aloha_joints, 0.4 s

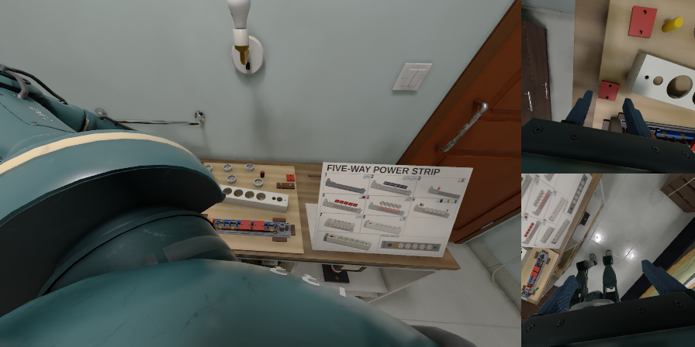R joints 134 48 -104 111 -57 98 -118, 367 -196 437, 0 0 -100, 0 -100 0, 110. L joints 53 112 -103 107 90 -41 34, 164 563 63, 0 0 -100, 65 -76 0, 52. Torso joints 450. Base. Head 47 45. Camera 85 60 601, 48 52 -70, 73 -68 0
[0.931, 1.948, -1.803, 1.875, 1.564, -0.707, 0.600, 0.47, 2.334, 0.845, -1.818, 1.945, -0.987, 1.706, -2.065, 1.00, 0.450, 0.000, 0.000, 0.000, 0.824, 0.778]

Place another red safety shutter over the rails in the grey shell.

[0.905, 1.849, -1.872, 1.802, 1.543, -0.610, 0.634, 0.47, 2.334, 0.846, -1.818, 1.945, -0.987, 1.706, -2.065, 1.00, 0.450, 0.000, 0.000, 0.000, 0.824, 0.778]
